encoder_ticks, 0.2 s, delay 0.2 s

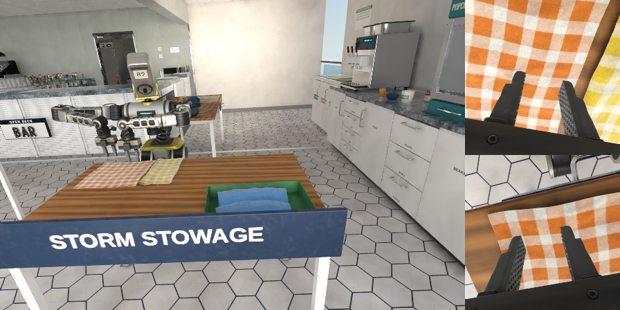R joints 107 59 -109 137 101 -83 75, 271 -195 867, -14 0 -99, -1 100 0, 40. L joints 92 14 -90 97 95 -90 84, 387 -10 874, -5 0 -100, -1 100 0, 38. Torso joints 319. Base. Camera 1621 593 1377, -93 -4 -38, -2 100 -6
3270,2716,812,3610,3198,1103,2901,40,3096,2204,1019,3153,3125,1023,3004,38,319,0,0,2048

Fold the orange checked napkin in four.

3271,2654,834,3625,3186,1124,2982,40,3102,2122,1015,2970,3064,1036,2902,38,319,0,0,2048
